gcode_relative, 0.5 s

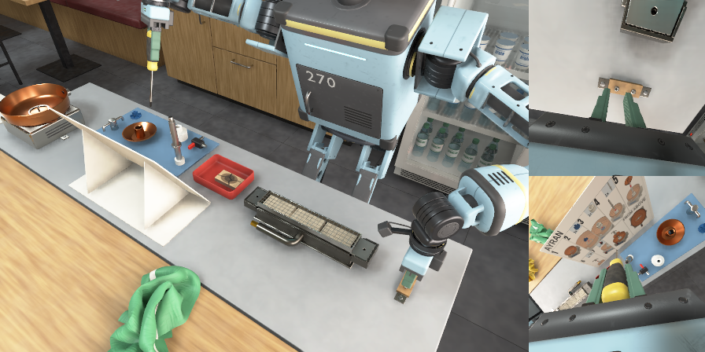R 394 -408 380, 32 1 -95, -46 -87 -16, 29. L 423 374 53, -1 0 -100, -100 1 1, 25. Base. Camera 1006 387 802, -60 -43 -67, -57 82 -1

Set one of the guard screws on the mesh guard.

T1 G91 G1 X0.0 Y0.0 Z0.0 A0.0 B0.0 C0.0 S0.3
T2 G91 G1 X0.1 Y1.8 Z-14.4 A0.2 B0.3 C0.0 S23.0
